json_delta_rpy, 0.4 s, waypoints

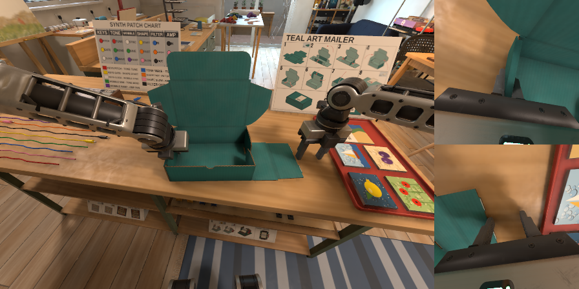R 441 -314 18, 0 0 -100, -3 -100 0, 55. L 480 110 22, 49 -2 -87, -4 -100 0, 9. Base. Head -3 45. Camera 120 -5 401, 71 -4 -71, -5 -100 0

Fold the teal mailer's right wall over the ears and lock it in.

{"right": {"position": {"x": 1.8, "y": 12.2, "z": 5.8}, "rotation": {"roll": 0.5, "pitch": -0.1, "yaw": -0.3}}, "left": {"position": {"x": -0.6, "y": 2.2, "z": -9.1}, "rotation": {"roll": 0.2, "pitch": -0.6, "yaw": 0.1}, "grip": 0.00}}
